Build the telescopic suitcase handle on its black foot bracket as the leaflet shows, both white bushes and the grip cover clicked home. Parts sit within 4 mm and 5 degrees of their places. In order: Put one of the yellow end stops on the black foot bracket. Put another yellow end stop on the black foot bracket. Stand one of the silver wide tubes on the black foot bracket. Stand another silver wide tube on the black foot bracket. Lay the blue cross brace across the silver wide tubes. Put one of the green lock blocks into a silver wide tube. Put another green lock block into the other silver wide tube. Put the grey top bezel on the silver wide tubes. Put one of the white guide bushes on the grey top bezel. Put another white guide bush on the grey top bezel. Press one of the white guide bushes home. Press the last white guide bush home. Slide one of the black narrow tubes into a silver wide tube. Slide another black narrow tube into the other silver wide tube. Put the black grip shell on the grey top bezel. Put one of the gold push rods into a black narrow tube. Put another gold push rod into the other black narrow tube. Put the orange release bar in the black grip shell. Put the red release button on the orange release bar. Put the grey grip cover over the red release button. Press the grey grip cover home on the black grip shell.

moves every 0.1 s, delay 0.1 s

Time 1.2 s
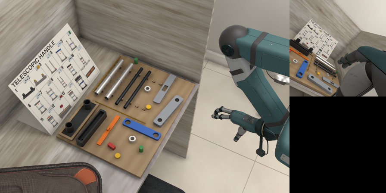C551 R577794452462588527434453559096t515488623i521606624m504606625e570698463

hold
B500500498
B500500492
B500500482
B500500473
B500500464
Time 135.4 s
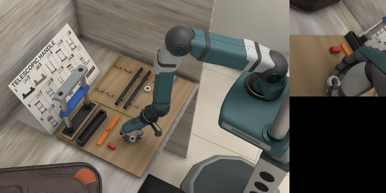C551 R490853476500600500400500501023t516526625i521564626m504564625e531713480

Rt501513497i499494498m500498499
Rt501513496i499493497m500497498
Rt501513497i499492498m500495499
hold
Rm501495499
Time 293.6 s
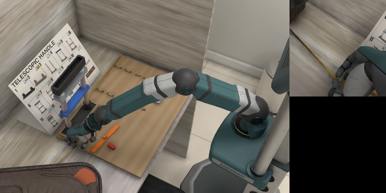C551 R430856466490595472406500534004t517533608i518560608m507543574e539760477

R492500496497503501500
R492499496496503502500
R492499496496504502500
R494501497497503501500
R496503498498502501500
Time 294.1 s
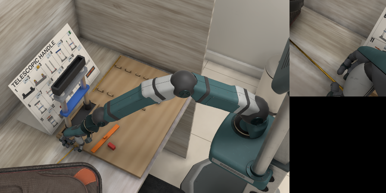C551 R426855464486593467408500539011t517528606i517566608m507543574e537762476

R497504499
R499504499
R500506500
R500507500
R500507501
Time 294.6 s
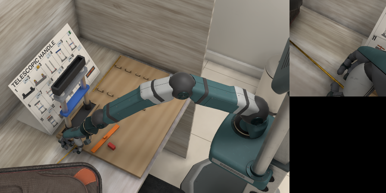C551 R425858463485593466409500540011t517528606i517566608m507543574e536764476

R500505500
hold
hold
Rt500502500i500498500
Rt500505500i500495500
hold
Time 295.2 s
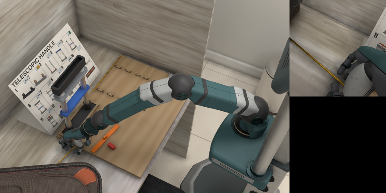C551 R425860463485593466409500540010t517529606i517565608m507543574e535766476

Ri500495500
Ri500495500
Rt500501500i500495500
Rt500497500i500495500
Ri501495500
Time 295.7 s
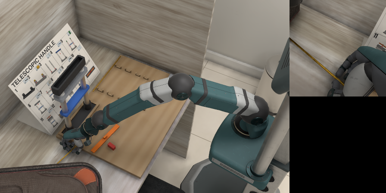C551 R425860463485593466409500540002t517533606i518557608m507543574e535766476

Ri501495500
Rt500502500i500499499
Rt500505499i500498498m500500497
Rt501505499
Rt501504499m500500497
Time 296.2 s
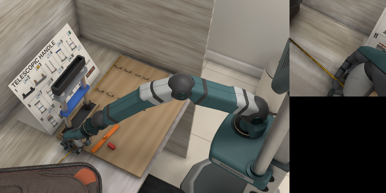C551 R425860463485593466409500540000t517534606i519553607m507543573e535766476

Ri500497499m500500497
Rm500500497
R500500500m500500497
Rt500503499i501496498m500500497
Rm500500497
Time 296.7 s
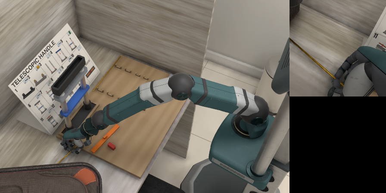C551 R425860463485593466409500540000t518535606i519553608m507543568e535766476

Rm500501498
hold
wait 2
R501499500
R501498500
R502496501
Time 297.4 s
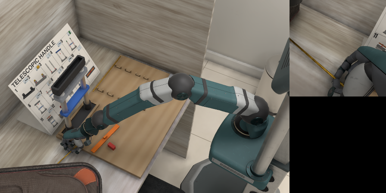C551 R425860464485593466409500540000t518535606i519552608m507544566e535766476

R502495502499501500500
R504495504
R506496505500501500500
R508496506
R509497506
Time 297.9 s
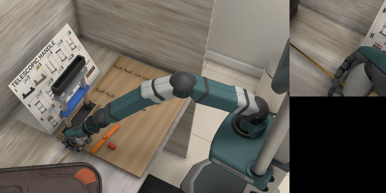C551 R426858465484593466409500542000t518535606i519552608m507544566e537763477

R511499507500501499500
R511499507
R511499508501500499500
R511500509
R512500510501500499500
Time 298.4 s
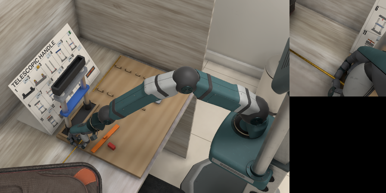C551 R432857469484593466410500543000t518536606i519552608m507544566e539759478

R512500511501500499500
R512500512502500499500
R513500513502500499500
R513500514502500499500i500497498
R513499515502500499500t499503499
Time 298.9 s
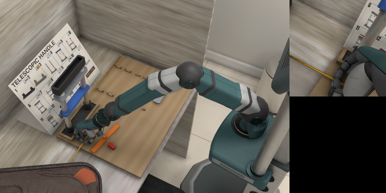C551 R438857475486594469410500543000t518536606i520551607m507544566e542754480

R513500516502500499500
R514500517502501499500
R514500519502501498500
R514500521503500498500
R514500522503500498500
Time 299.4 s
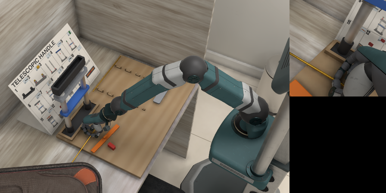C551 R445857483487595472410500544000t517536606i519551607m507544566e546750484

R514500523503500499500
R514501523503501499500
R513500523503501499500
R513500523503501498500
R513500524503501498500
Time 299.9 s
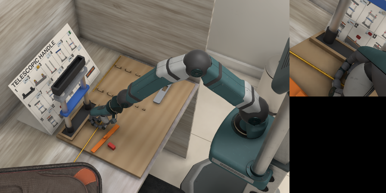C551 R452857494489597477410500544000t517536606i519551607m507544566e549747488

R513500524503501498500
R512500524503501498500
R512501523503501498500
R511501522503501499500
R510500520503500499500
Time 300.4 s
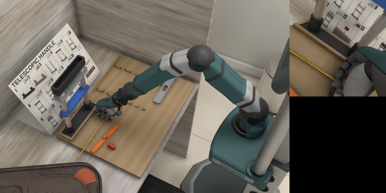C551 R458858506492598482411501546000t517536606i519551607m507544566e552745492

R510500518503500499500
R509501517503500498500
R508501517
R507501514502500499500
R506501512502500499500
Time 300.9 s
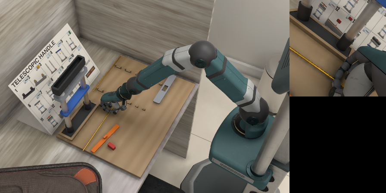C551 R463858514493599486411500546000t517536606i519551607m507544566e554744495

R505501509
R503500506
R502500503
hold
Rt501502500
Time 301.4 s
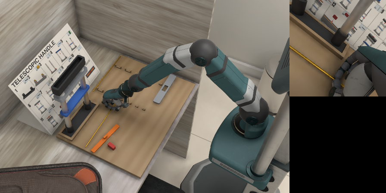C551 R465858519494599488411500546000t517536606i519551607m507544566e555744497

hold
hold
hold
hold
hold
hold
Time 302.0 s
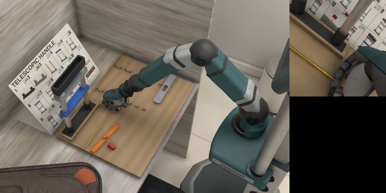C551 R465858519494599488411500546000t517536606i519551607m507544566e555744497

Ri501498499
Rt500501500i500499500
Rt500498500i500502500
Rt500496501i499504500
Rt500493501i499510500m500500501
Rt500490501i498511500m500500502
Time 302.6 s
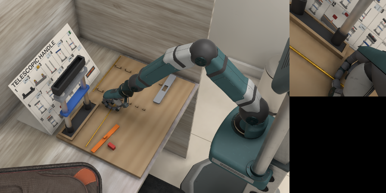C551 R465858519494599488411500546000t517535606i519553607m507544566e555744497

Rt500490501i499509500
Rt500492501m499500506
Rt500495499
R500498500m500500505
R501494501m500500502
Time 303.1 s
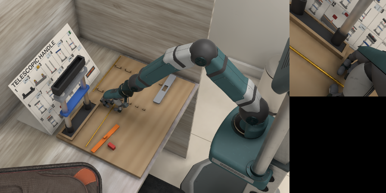C551 R465858519495599488411501546015t517524607i518564607m506544571e555744497

R502489503t500505499m500500502
R504486505501500500500t500507499
R505485507
R506485509501500500500t500503500
R506488508501500500500t500501501
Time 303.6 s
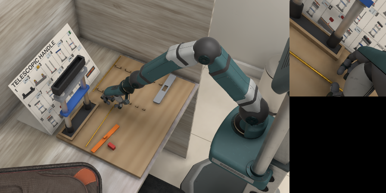C551 R467853521494599489411500546011t517528605i518565608m506544574e558741497

R504493505
R502497503
hold
R500500501500500500500
R500500500
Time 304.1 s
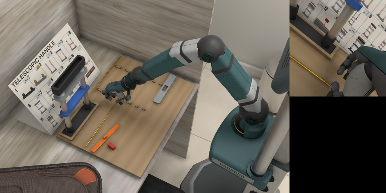C551 R468850523495599490411500546010t517529606i518565608m506544574e561739497

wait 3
Re497497501
Re495495502
R500501500e494494502
Re494495502
Re494494502
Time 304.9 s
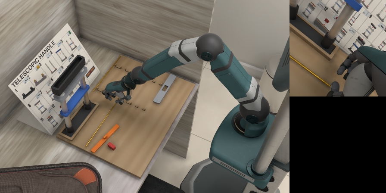C551 R468850523495599490411500546010t517529606i518565608m506544574e559737497

Re493493502
Re492492503
Re491491503
Re490491503
Re490491504
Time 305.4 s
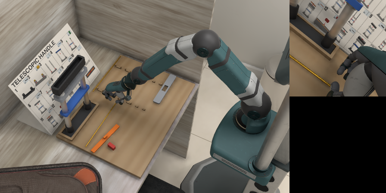C551 R468850523495599490411500546010t517529606i518565608m506544574e555734499

Re489491504
Re489491504
Re489491504
Re489492504
Re489492504
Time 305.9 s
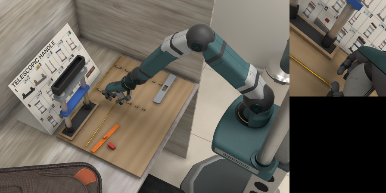C551 R468850523495599490411500546010t517529606i518565608m506544574e550729500

Re489492504
Re489492504
Re489493504
Re490493504
Re490494503
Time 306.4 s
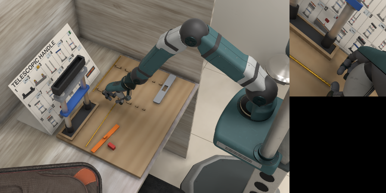C551 R468850523495599490411500546010t517529606i518565608m506544574e544725502

Re491494503
Re491494503
Re491494503
Re491495503
Re492495503
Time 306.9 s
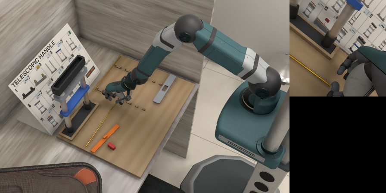C551 R468850523495599490411500546010t517529606i518565608m506544574e540721504

Re492495503
Re492495503
Re493496503
Re495497502
Re496497502
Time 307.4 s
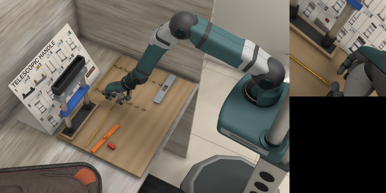C551 R468850523495599490411500546010t517529606i518565608m506544574e535719505

Re497497501
Re497497501
R501499500
Re499498501
Re499499501
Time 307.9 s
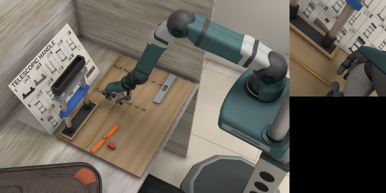C551 R468850523495599490411500546010t517529606i518565608m506544574e534718506

hold
hold
hold
hold
R500503501
R500508501
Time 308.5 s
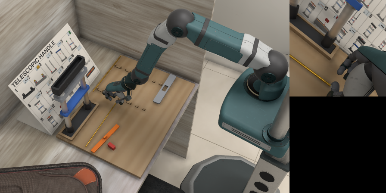C551 R469850523495599490411500546010t517529606i518565608m506544574e533718506

R499512501
R499514500
R500514499
R500512499
R500508499
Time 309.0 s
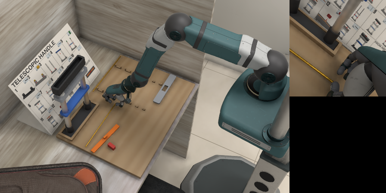C551 R468856523495599490411500546010t517529606i518565608m506544574e532723507

R500505500
hold
R500500500
Rt500504500i500495500
hold
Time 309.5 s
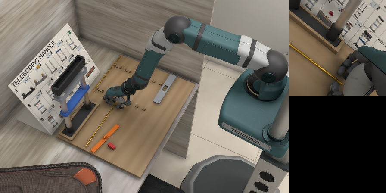C551 R468858523495599490411500546010t517529606i518565608m506544574e532726507

Rt500504500
Ri501495500
Rt500502500i500495500
Rt500502500
Rt500503500i500495500
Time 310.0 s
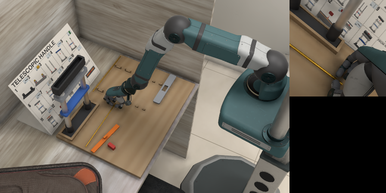C551 R468858523495599490411500546002t517534606i518558608m506544574e532726507

Ri501495500
Rt501503500i501495500
Rt500503500
Rt500503500i500499500
R500500500500500499500t500501498i500497498
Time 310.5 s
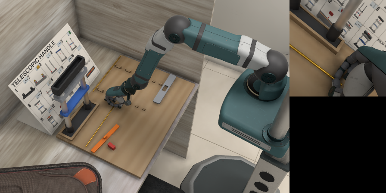C551 R468858523494599490411500546000t518537607i519552609m506544574e532726507

Rt501502497i501496497m500500497
Rt501502498i501496497
Rt501504498i501496498m500500497
Rm500500497
Rm500500497
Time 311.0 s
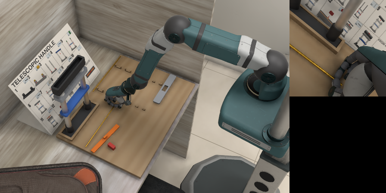C551 R468858523495599490411500546000t518536606i520552608m506544572e532726507

R500501500
Rm500500497
hold
hold
hold
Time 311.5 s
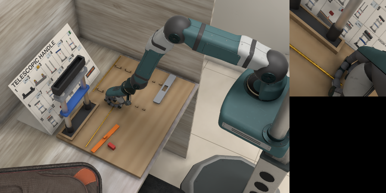C551 R468858523495599490411500546000t518537606i520551608m506544567e531726507

hold
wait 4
R500499500
R500497500
R500493501
R499489501501499501500
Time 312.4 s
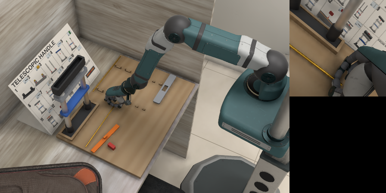C551 R468858523495599490411500546000t518537606i520552608m506544566e532725507

R498487502503498503500
R495487504506496506500
R493489506508495508500
R492490507510493509500
R492491508512493511500
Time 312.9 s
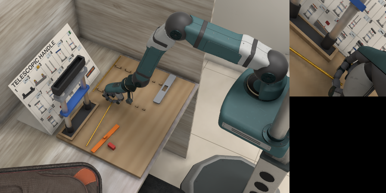C551 R466851525487599499409489540000t518537606i520552608m506544566e532722507

R493489507514493512500
R494487506514493512500
R495484504515493512500
R495482503515493512500
R495478501516493510500
